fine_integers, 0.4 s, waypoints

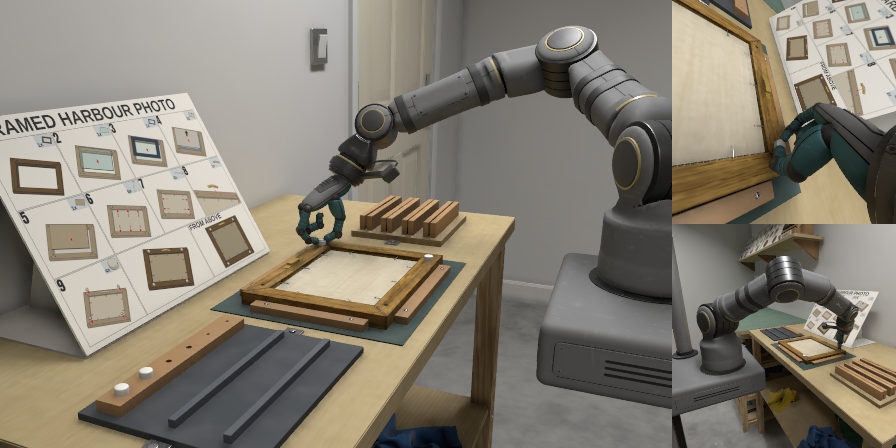R 554 -37 23, 0 0 -100, 71 71 0, 3, tips 14 27 91, 16 48 92, 5 38 53. Base. Camera 108 904 352, 39 -88 -27, -91 -40 0
55379,-3701,2336,-12016,-29016,-45,302,1419,2732,9052,1555,4833,9191,521,3755,5322,0,0,0

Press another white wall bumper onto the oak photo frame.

55308,-3683,1072,-12019,-29024,-22,0,1786,4720,7883,1980,2930,7775,521,3753,5258,0,-17,0
